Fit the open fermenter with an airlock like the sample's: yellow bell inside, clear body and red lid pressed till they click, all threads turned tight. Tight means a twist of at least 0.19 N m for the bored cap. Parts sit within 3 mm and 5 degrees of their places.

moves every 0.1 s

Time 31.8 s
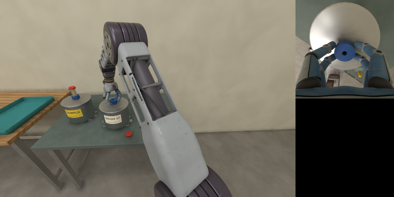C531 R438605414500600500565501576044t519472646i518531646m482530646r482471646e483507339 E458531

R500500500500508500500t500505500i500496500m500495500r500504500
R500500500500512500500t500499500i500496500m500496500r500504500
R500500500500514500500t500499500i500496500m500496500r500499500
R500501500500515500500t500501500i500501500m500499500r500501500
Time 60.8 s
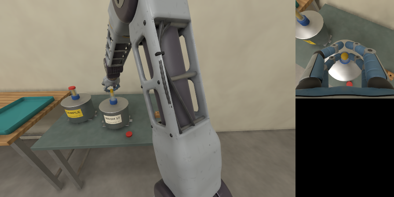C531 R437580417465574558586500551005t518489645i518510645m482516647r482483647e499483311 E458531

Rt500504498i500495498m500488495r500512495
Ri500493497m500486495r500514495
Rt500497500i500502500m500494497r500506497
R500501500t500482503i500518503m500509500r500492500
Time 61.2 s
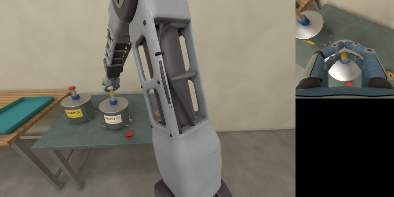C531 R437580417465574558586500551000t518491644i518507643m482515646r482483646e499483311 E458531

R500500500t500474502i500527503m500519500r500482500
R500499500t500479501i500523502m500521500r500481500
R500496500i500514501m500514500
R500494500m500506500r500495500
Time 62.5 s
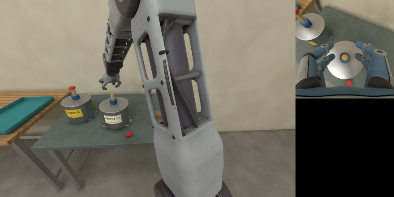C531 R438576415466575557586501551055t518465646i518535647m482536646r482464647e501481308 E458531

R528515466491506499500i500503500
R531525462487508498500
R533533460484510498500
R532538461482512497500
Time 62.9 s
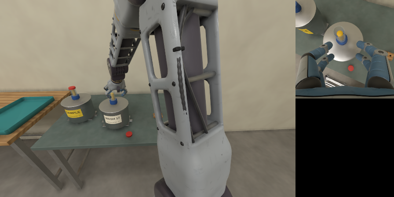C531 R450585400473584548591506541060t518462646i518538647m482538646r482462646e506478302 E458531

R531542464481513496500
R528546467481514495500
R525551470481514495500
R521555474481514495500
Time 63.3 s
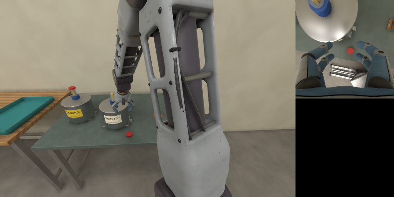C531 R462604385485595528598509520060t518462646i518538647m482538646r482462646e504480306 E458531

R517559481482513494500
R512561486484512494500
R506559493487511494500
R501556499489509495500
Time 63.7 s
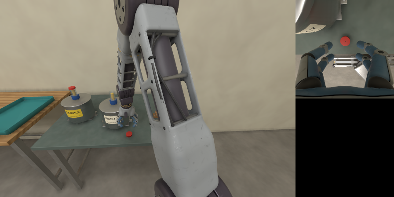C531 R468628378496600507600504501060t518462646i518538647m482538646r482462646e496489323 E458531

R498546503493505497500
R498534503496503498500
R499517502
R499507501
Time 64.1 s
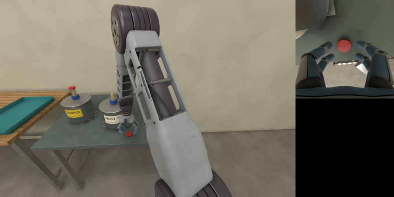C531 R468643379500600500600500495060t518462646i518538647m482538646r482462646e490499334 E458531

hold
hold
R499504500t500503500i500496500m500497500r500503500
R499509500t500505500i500495500m500495500r500505500
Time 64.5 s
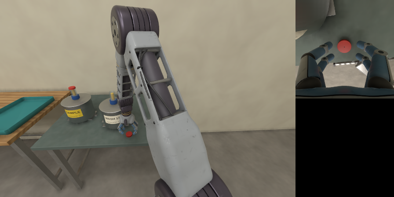C531 R467644379500600500600500495059t518463646i518538647m482538646r482462647e490500335 E458531

R499512499i500495500
R500511499t500504500i500495500m500495500r500505500
R500510500t500504500i500495500m500495500r500505500
R500509501t500504500i500495500m500495500r500505500
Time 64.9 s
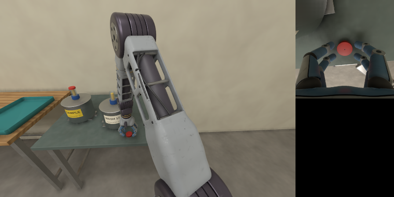C531 R467648379500600500600500495047t518468646i518531647m482532646r482468647e488502337 E458531

R500507500t500504500i500495500m500495500r500505500
R500504500t500504500i500495500m500495500r500505500
R500502500t500504500i500495500m500496500r500505500
Rt500504500i500495500m500496500r500505500
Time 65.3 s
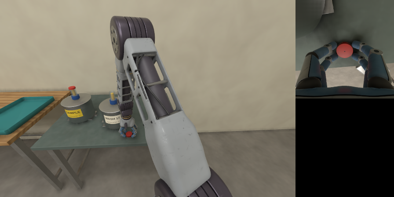C531 R467650379500600500600500495036t518474646i518526647m482526646r482473647e488504338 E458531

Rt500504500i500495500m500496500r500505500
Rt500504500i500495500m500496500r500505500
Rt500504500i500495500m500496500r500505500
Rt500501500i500499500m500496500r500499500
Rt500508497i500486495m500488496r500513495
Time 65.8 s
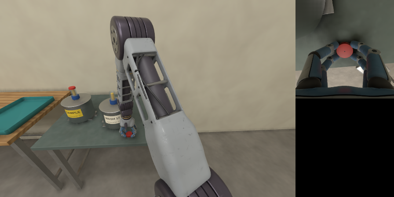C531 R467650379500600500600500495029t518478647i518522647m482523647r482477647e488504338 E458531

Rt500517493i500473488m500475489r500526489
Rt500524489i500465482m500466483r500536482
Rm500468484r500535483
R500498500i500468484m500469485
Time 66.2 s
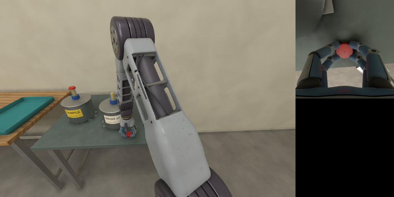C531 R467651379500600500600500495022t520481645i518519646m482519645r482479646e488504338 E458531

R501487499
R502473498
R502458497
R502450497
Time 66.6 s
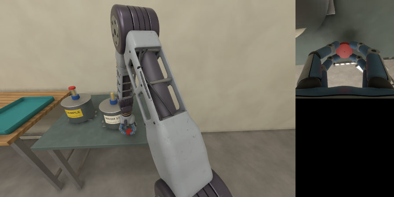C531 R468641378500600500600500495022t520481645i518519646m482519645r482480646e491497332 E458531

R499445500
R496445505
R492445510499499500500
R489447514
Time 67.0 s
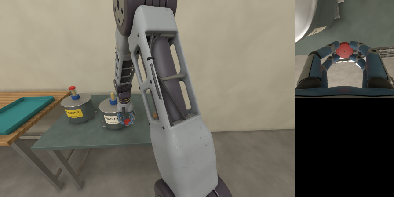C531 R466618380500600500600500496022t520481645i518519646m482519645r482480646e497487320 E458531

R485449518
R483451521500499499500
R480453524
R478456526500498500500
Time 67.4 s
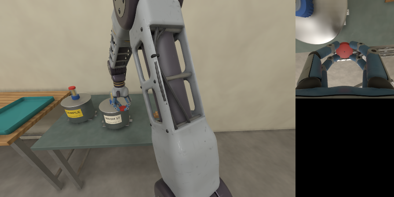C531 R459598388500600500600500497022t520481645i518519646m482519645r482480646e498485316 E458531

R476459529
R475461531
R473464533500499500500
R472467534500498500500
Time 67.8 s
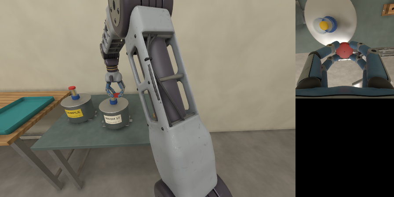C531 R449581401500600500600500499022t520481645i518519646m482519645r482480646e494489322 E458531

R471476534
R473485532500499500500
R481499524t498521491i501467484m501470486r501533484
R489510514i501467484m501470486r501533484
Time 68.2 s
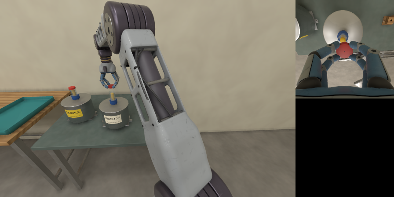C531 R439574413500600500600500501022t520481645i518519646m482519645r482480646e487499332 E458531

R496510505i501467484m501470486r501533484
R498505501i501467484m501469486r501533484
R500500500i501467484m501469486r501533484
Ri501467484m501469485r501533484
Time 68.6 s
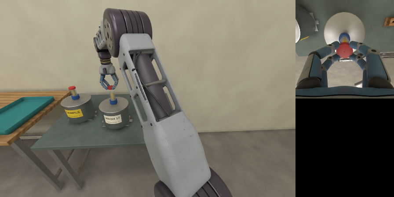C531 R438577415500600500600500501022t519481645i518519646m482519645r482480646e485501334 E458531

R500501500i501467484m501469485r501533484
R500508500i502467484m502469485r502533484
R499514501i502467484m502469485r502533484
R499516501i502467484m502469485r502533484
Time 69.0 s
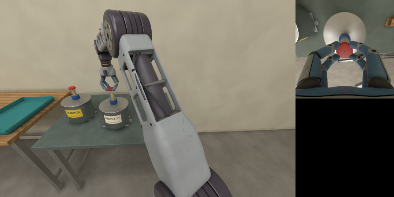C531 R437581415500600500600500501022t519481645i518519646m482519645r482480646e485501334 E458531

R500512500i502467484m502469485r502533484
R500508500i502467484m502469485r502533484
R500506500i502467484m502469485r502533484
R500505500i502467484m502469485r502533484
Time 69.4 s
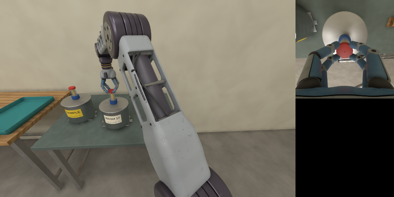C531 R437584415500600500600500501022t519481645i518519646m482519645r482480646e485502335 E458531

R500505500i502467484m502469485r502533484
Ri502467484m502469485r502533484
Ri502467484m502469485r502533484
Ri502467484m502469485r502533484
Ri502467484m502469485r502533484
R500501500i502467484m502469485r502533484
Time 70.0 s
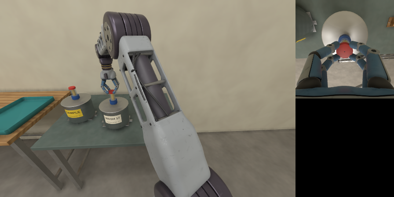C531 R438585415500600500600500501022t519481645i518519646m482519645r482480646e485502335 E458531

R500503500i502467484m502469485r502533484
R500506500i502467484m502469485r502533484
R500507500i502467484m502469485r502533484
R500508500i502468484m502469485r502533484
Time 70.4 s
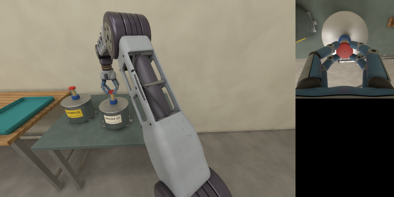C531 R437586415500600500600500501022t519481645i518519646m482519645r482480645e485502335 E458531

R500509500i502468484m502469485r502533484
Ri502468484m502469485r502533484
R500505501i502468484m502469485r502532484
R500502501i502468484m502469485r502532484
R500499501i502468484m502469485r502532484
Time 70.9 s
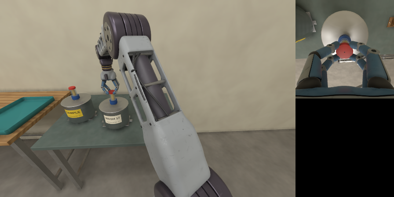C531 R438586415500600500600500501022t519481645i518519645m482519645r482480645e485502335 E458531

R500497501i502468484m502469485r502533484
Ri503468484m503469485r503533484
Ri503468484m503469485r503533484
Ri503468484m503469485r503533484
Ri503468484m503469485r503533484
Rt499516493i502475489m502476489r502526489
Rt499506498i501491497m501491497r501509497
R499500501t500499500i500500501m500500501r500501500
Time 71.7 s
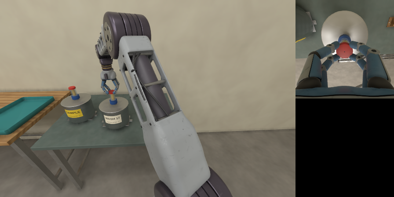C531 R438586415500600500600500501023t519480645i518519646m482520645r482479646e485502335 E458531

Ri500501500m500501500r500500499
R500499500r500500499
R500498500t500499500r500500499
R500495500t500497500i500501499m500501499r500498500
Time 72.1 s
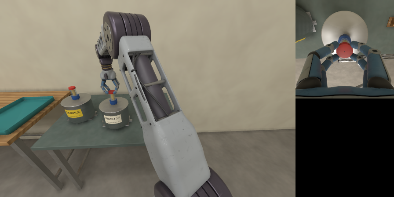C531 R438585415500600500600500501028t519478646i518522646m482522646r482477646e485502335 E458531

R501486500501500501500t499492500i500507500m500507500r500494501
R502474500504500502500t499488501i500513500m500512501r500489501
R509466499511501506500t499488501i500514501m500514501r500487501
R517463498518502511500t500488500i500513500m500513500r500488500
